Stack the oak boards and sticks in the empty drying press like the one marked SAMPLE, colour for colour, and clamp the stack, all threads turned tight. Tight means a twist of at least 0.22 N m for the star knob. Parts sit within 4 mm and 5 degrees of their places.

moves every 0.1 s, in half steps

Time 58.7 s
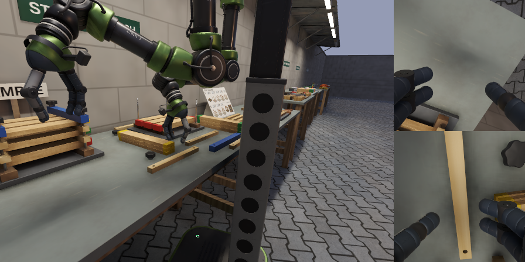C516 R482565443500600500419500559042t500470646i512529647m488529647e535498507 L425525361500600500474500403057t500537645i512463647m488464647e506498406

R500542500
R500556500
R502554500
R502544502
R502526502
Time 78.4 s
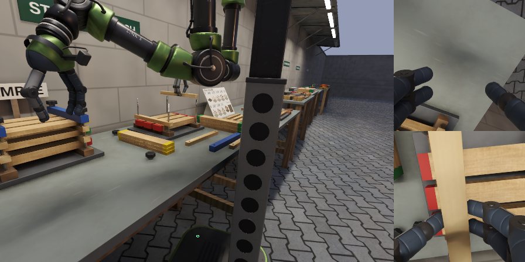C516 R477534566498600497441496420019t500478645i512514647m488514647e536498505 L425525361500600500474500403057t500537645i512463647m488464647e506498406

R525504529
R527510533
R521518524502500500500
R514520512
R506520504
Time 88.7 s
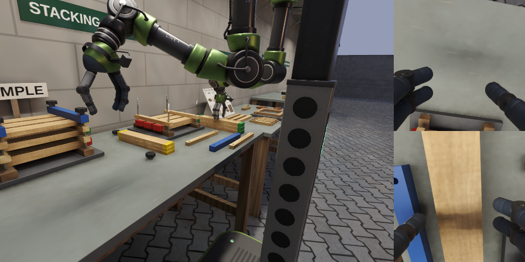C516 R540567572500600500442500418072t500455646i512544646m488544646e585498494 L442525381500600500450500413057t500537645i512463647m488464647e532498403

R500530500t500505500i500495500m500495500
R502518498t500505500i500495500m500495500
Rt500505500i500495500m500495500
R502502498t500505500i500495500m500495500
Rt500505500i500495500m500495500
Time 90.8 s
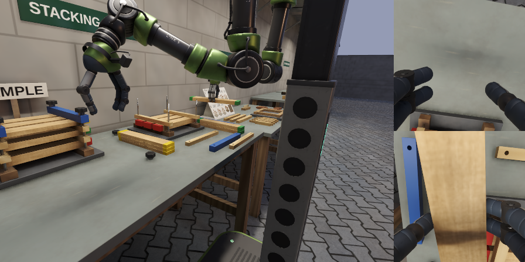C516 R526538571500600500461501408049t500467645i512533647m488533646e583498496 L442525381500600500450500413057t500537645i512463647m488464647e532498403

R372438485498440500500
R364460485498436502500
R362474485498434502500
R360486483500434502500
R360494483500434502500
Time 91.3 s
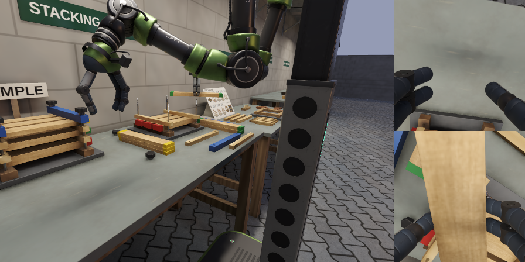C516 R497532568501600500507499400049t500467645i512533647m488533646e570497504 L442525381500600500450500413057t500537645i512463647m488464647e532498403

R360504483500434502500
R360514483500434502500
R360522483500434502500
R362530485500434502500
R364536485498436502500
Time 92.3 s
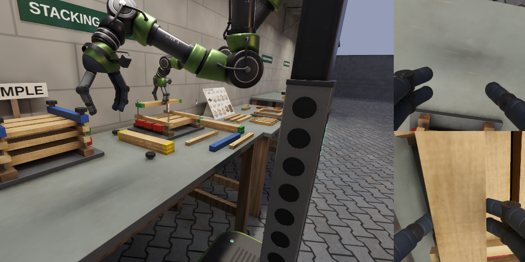C516 R445548562502600499579498439049t500467645i512533647m488533646e538482515 L442525381500600500450500413057t500537645i512463647m488464647e532498403

R484562498500490502500
R498542500
hold
R504506500
hold
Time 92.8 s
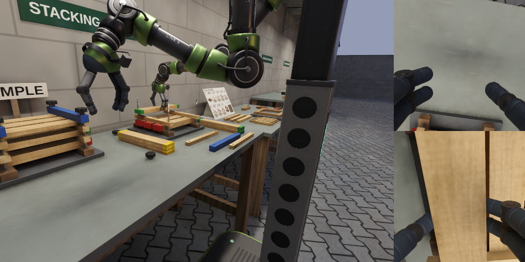C516 R444555562501600499581499441049t500467645i512533647m488533646e535480517 L442525381500600500450500413057t500537645i512463647m488464647e532498403

hold
hold
R504506500
R504516500
R504524500
R504524500t500516496i500486497m500487497
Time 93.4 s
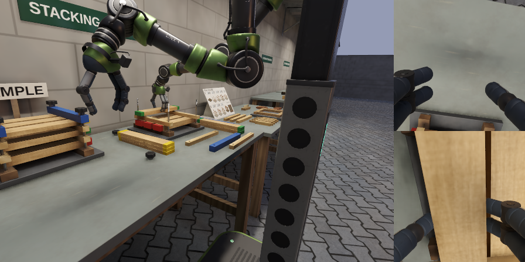C516 R444558562501600499581499441049t500467645i512533647m488533646e534479517 L442525381500600500450500413057t500537645i512463647m488464647e532498403

R502516500t500506499i500495499m500495499
Rt500499500i500501500m500501500
Rt500498500i500502500m500502500
Rt500498500i500502500m500502500
hold
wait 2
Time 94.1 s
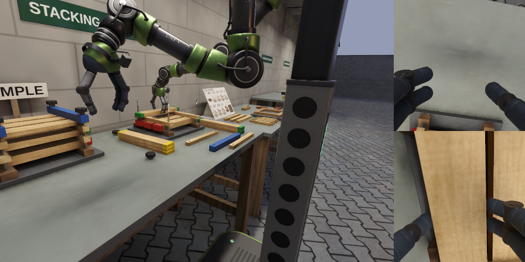C516 R444560562501600499581499441055t500464645i512536646m488536646e533479517 L442525380500600500450500413057t500537645i512463647m488464647e532498403

R504486500
R504470500t500496500i500504500m500504500
R508446498500502500500t500491500i500509500m500509500
R518430498500506500500
R542436495500514500500t500495501
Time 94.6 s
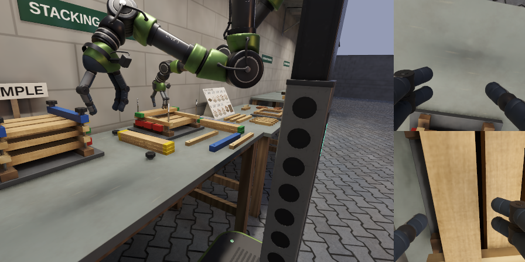C516 R445551562501600499579499439070t500456645i512543647m488543646e536481516 L442525380500600500450500413057t500537645i512463647m488464647e532498403

R570454491500524500500
R604480486500538500500
R630498485500548500500
R650510485500556500500
R658516485500560500500
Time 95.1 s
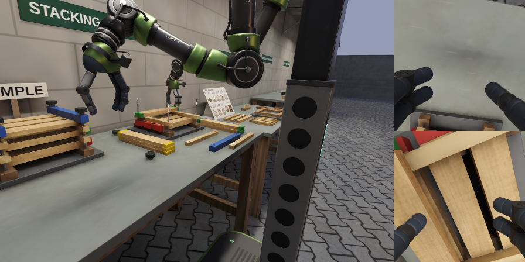C516 R469548560500600499558500418072t500455646i512544646m488544646e554492508 L442525380500600500450500413057t500537645i512463647m488464647e532498403

R660518489500562498500
R660518495500566498500
R660518503500570498500
R660520511500572498500
R658520519500574498500
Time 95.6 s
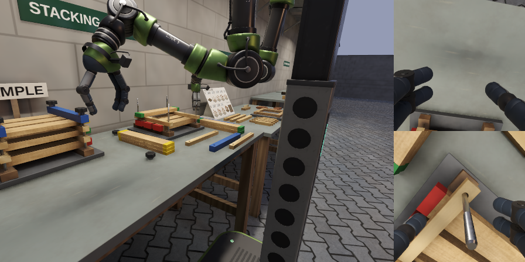C516 R502552560499600499512499401072t500455646i512544646m488544646e577498499 L442525380500600500450500413057t500537645i512463647m488464647e532498403

R655522527500578498500
R651522537500580498500
R645524543502580498500
R629526545502574498500
R609532542502566498500
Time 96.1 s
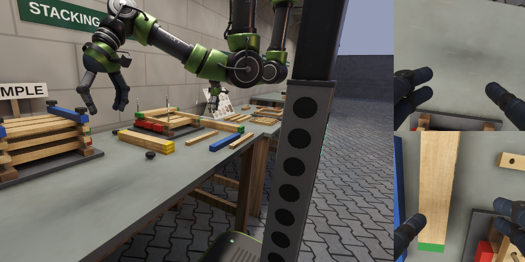C516 R529556567499600500462499407072t500455646i512544646m488544646e587498492 L442525381500600500450500413057t500537645i512463647m488464647e532498403

R579550534500550498500
R552568523500532498500
R528566513500516498500
R512552504
R504530500
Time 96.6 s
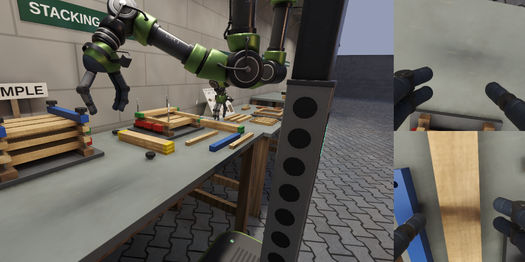C516 R540569572500600500441500419072t500455646i512544646m488544646e586498493 L442525381500600500450500413057t500537645i512463647m488464647e532498403

hold
hold
hold
R500506500
R500516500
R500528500
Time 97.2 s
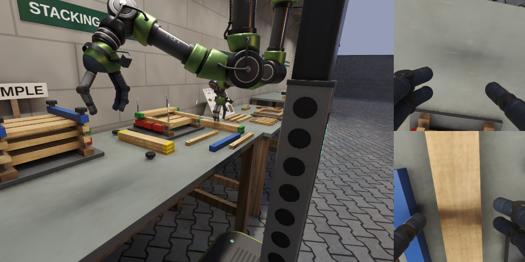C516 R540571572500600500441500419072t500455646i512544646m488544646e585498494 L442525381500600500450500413057t500537645i512463647m488464647e532498403

R500538498t500504500i500496500m500495500
R500536500i500495500
R502530498t500505500i500495500m500495500
Rt500505500i500495500m500495500
Rt500505500i500495500m500495500
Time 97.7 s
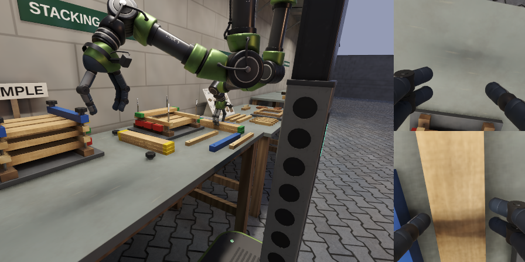C516 R540578572500600500441500419062t500460646i512539646m488539646e584498495 L442525381500600500450500413057t500537645i512463647m488464647e532498403

Rt500505500i500495500m500495500
R500500500t500505500i500495500m500495500
Rt500505500i500495500m500495500
Rt500500499i500495500m500495500
Rt500505499i500497500m500497500
Rt500514497i500491499m500491499
Rt500523494i500486497m500486497
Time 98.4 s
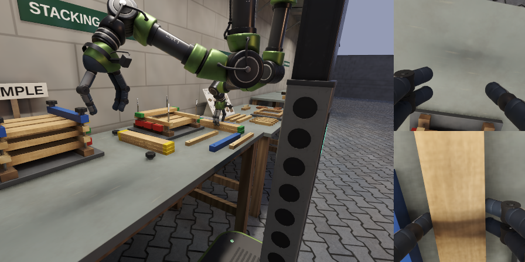C516 R540578572500600500441500419050t500466645i512533647m488533647e584498495 L442525381500600500450500413057t500537645i512463647m488464647e532498403

Rt500523493i500484496m500484496
R502492498t500523494i500482496m500482496
R502480498
R500452500
R498420500
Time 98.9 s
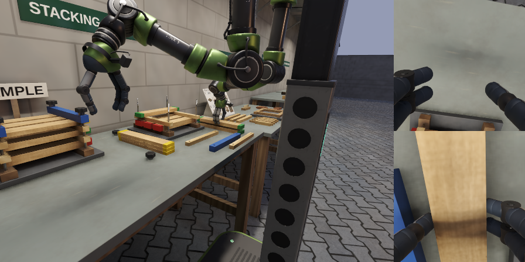C516 R540574572500600500441500419049t500467645i512533647m488533646e585498494 L442525381500600500450500413057t500537645i512463647m488464647e532498403

R486388500500494500500
R468364499500486500500
R440362499500474500500
R410378500500462500500
R382412502500450500500
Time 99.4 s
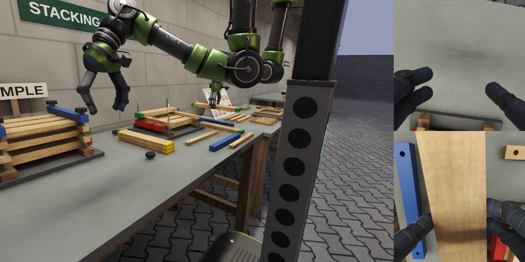C516 R529548572500600500455500411049t500467645i512533647m488533646e584498495 L443525381500600500450500413057t500537645i512463647m488464647e532498403

R362446503498442500500
R354472501498436500500
R352488497500434502500
R354494489500430502500
R360496479500428502500
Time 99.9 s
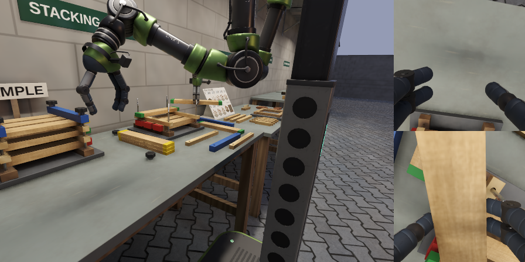C516 R498544572501600500501500400049t500466645i512532647m488532646e570496504 L442525381500600500450500413057t500537645i512463647m488464647e532498403

R367496467500426502500
R373498451500424502500
R383498442500422502500
R393498434500422502500
R403500430500424502500
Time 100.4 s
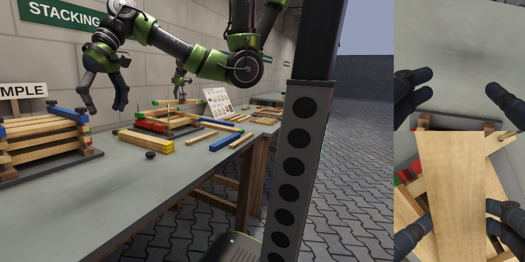C516 R472544561501600500554499416049t500466645i512532647m488532647e559494507 L442525380500600500450500413057t500537645i512463647m488464647e532498403

R413502432500428502500
R429518443498440502500
R451542457498456502500
R471558471498474502500
R488556486500486502500
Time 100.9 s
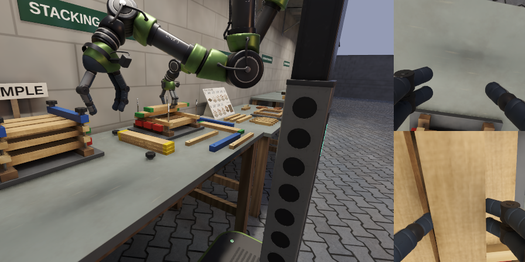C516 R460551551501600500580499440049t500466645i512532647m488532647e553492507 L442525380500600500450500413057t500537645i512463647m488464647e532498403

R498540494
R502520498
hold
hold
hold
R504506500
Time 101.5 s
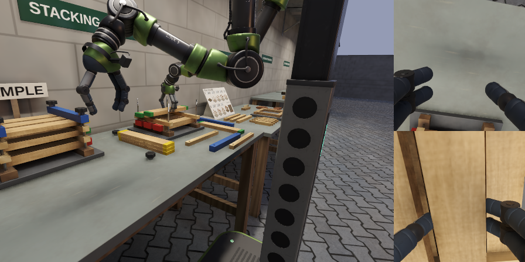C516 R459555551501600500581499441049t500466645i512532647m488532647e553492507 L442525380500600500450500413057t500537645i512463647m488464647e532498403

R504516500500502500500
R504522500
R502522500t500517496i500487497m500487497
R502516500t500506499i500495499m500495499
Rt500499500i500501500m500501500
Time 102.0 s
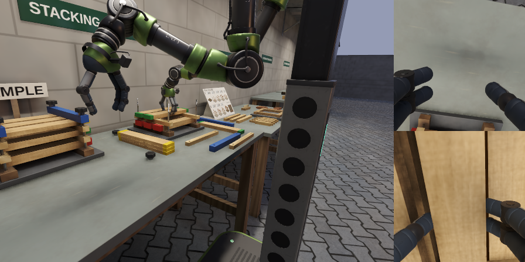C516 R460559551501600500580499440049t500466645i512533647m488533647e552491507 L442525381500600500450500413057t500537645i512463647m488464647e532498403

Rt500498500i500502500m500502500
Rt500497500i500502500m500502500
Ri500502500m500502500
hold
R504496500504500504500
R504494498508500510500i500501500
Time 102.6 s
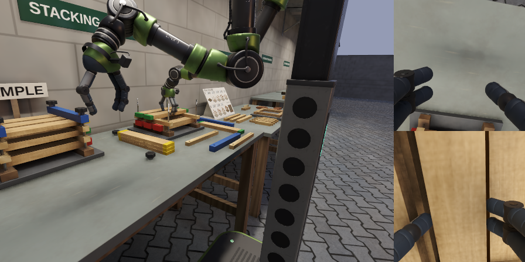C516 R460560551500600500580500440056t500463645i512536647m488536646e553491507 L442525381500600500450500413057t500537645i512463647m488464647e532498403

R504492498514500518500
R502490500516500522500
R500490500514500518500
R500494502510500512500
hold
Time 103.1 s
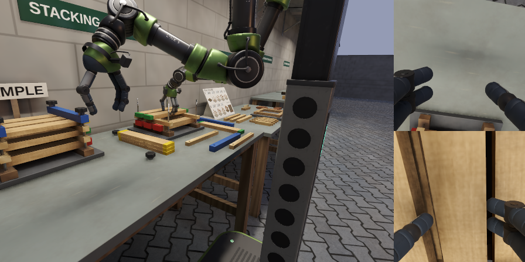C516 R459558551489599509580514441057t500463645i512537647m488537647e559494504 L443525380500600500450500413057t500537645i512463647m488464647e532498403

R500498502502500504500
hold
hold
hold
hold
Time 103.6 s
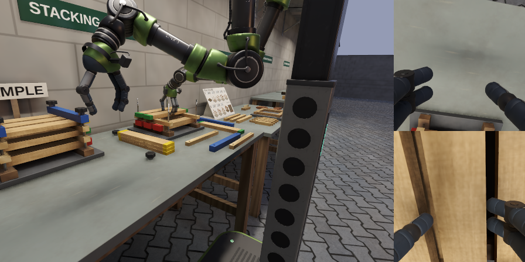C516 R459558551487599510579517441057t500463645i512537647m488537647e560494504 L442525380500600500450500413057t500537645i512463647m488464647e532498403

R502486500
R502472500t500496500i500504500m500504500
R506446500500502500500t500492500i500508500m500508500
R516426502500506498500i500507500
R538420507498520498500
